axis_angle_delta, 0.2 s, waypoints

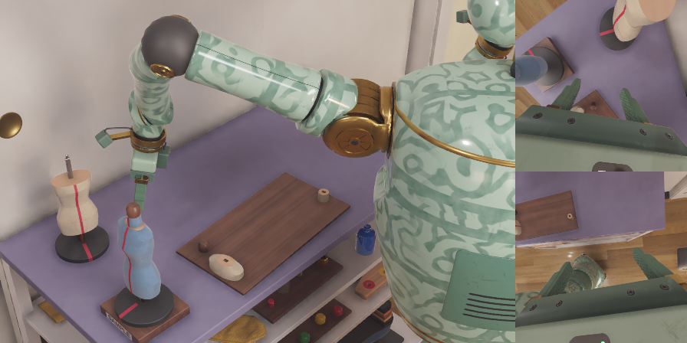R 411 19 323, 21 32 -92, 84 -54 0, 110. L 195 653 173, -1 18 -98, 99 11 1, 72. Base. Camera -1026 291 1173, 79 8 -60, 10 -99 0

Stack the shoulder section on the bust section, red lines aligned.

right position: 0.0 0.0 0.0; rotation: -0.02 0.08 -1.00 0.7
left position: -1.0 -4.3 -1.9; rotation: -0.28 0.03 -0.96 9.9
base: 0.0 0.0 0.0
